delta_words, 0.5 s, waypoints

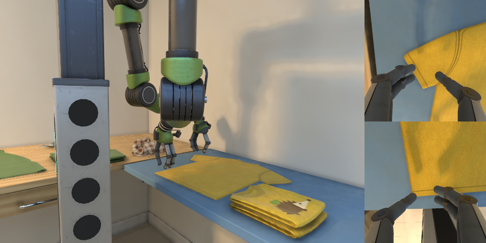R -72 284 939, 0 100 0, 68 0 -73, 34, tips 0 -26 145, 12 25 147, -12 25 147. L 95 285 1194, -1 100 0, 68 0 -73, 39, tips 0 28 145, 12 -28 147, -12 -28 147. Base. Camera 1133, 0 12 99, 100 -2 0

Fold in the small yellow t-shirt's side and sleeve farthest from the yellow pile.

R left 1 down 30 away 3 open 1t500500500i500501500m500501500 L right 1 down 30 away 4 tipaway 0 open 1t500500500i500500500m500500500 B500500500
